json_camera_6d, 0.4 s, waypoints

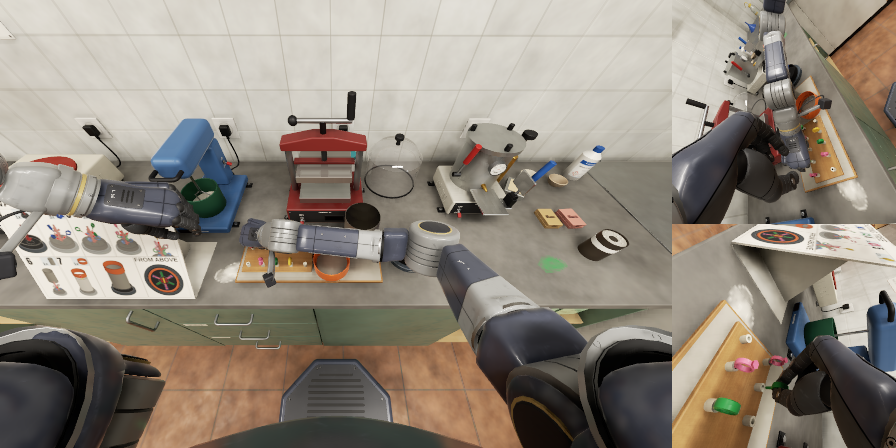R -223 53 687, 0 13 99, -99 -14 2, 0, tips 15 39 124, 17 52 126, 6 43 69, -10 40 61, -21 39 56. L -289 18 425, -5 39 92, -98 16 -12, 12, tips 15 -28 124, 15 -66 125, 7 -43 74, -10 -40 66, -21 -39 59. Base. Head 0 53. Camera 641, 0 -61 -80
{"right": {"position": [-0.223, 0.053, 0.687], "rotation": [-0.139, 0.982, -0.130, -0.990, -0.137, 0.019], "gripper": 0.000, "thumb": [0.015, 0.039, 0.124], "index": [0.017, 0.052, 0.126], "middle": [0.006, 0.043, 0.069], "ring": [-0.010, 0.040, 0.061], "little": [-0.021, 0.039, 0.056]}, "left": {"position": [-0.289, 0.018, 0.425], "rotation": [0.194, 0.905, -0.379, -0.980, 0.160, -0.120], "gripper": 0.012, "thumb": [0.015, -0.028, 0.124], "index": [0.015, -0.066, 0.125], "middle": [0.007, -0.043, 0.074], "ring": [-0.010, -0.040, 0.066], "little": [-0.021, -0.039, 0.059]}, "base": [0.000, 0.000, 0.000], "head": [0.000, 0.918]}

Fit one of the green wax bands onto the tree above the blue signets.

{"right": {"position": [-0.207, 0.022, 0.649], "rotation": [-0.138, 0.978, -0.155, -0.990, -0.136, 0.021], "gripper": 0.000, "thumb": [0.016, 0.046, 0.122], "index": [0.017, 0.045, 0.124], "middle": [0.006, 0.043, 0.067], "ring": [-0.010, 0.041, 0.060], "little": [-0.021, 0.040, 0.054]}, "left": {"position": [-0.289, 0.018, 0.425], "rotation": [0.194, 0.905, -0.379, -0.980, 0.160, -0.120], "gripper": 0.013, "thumb": [0.015, -0.028, 0.124], "index": [0.015, -0.066, 0.125], "middle": [0.007, -0.043, 0.074], "ring": [-0.010, -0.040, 0.066], "little": [-0.021, -0.039, 0.059]}, "base": [0.000, 0.000, 0.000], "head": [-0.001, 0.917]}
